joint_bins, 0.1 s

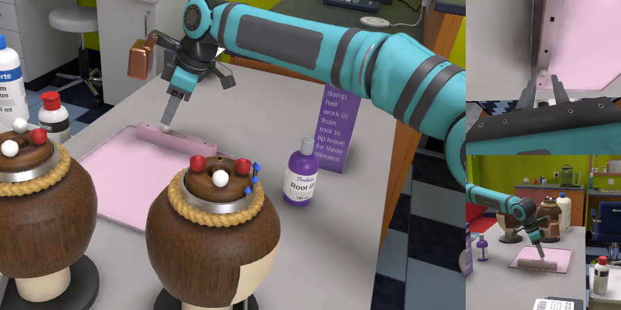R joints 50 21 74 15 70 -47, 652 -632 82, 34 -4 -94, 11 99 0, 32. Camera 603 240 549, -9 -84 -54, -99 6 8

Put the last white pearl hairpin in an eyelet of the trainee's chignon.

128 128 130 128 126 127 74
